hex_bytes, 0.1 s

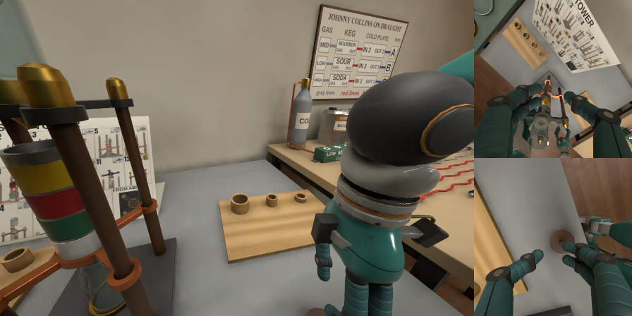R 134 257 133, 1 100 2, -2 2 -100, 28, tips 0 -23 145, 12 22 146, -12 22 146. L -341 -127 257, -1 100 0, 43 1 90, 34, tips 0 26 146, 12 -25 147, -12 -25 146. Base. Head 1 23. Camera 1076, 0 39 92, 100 0 0

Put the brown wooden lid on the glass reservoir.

800800800800800800C60800800800800800800800800800800800800800800800BC58008008008008008008008008007E58767A7800800
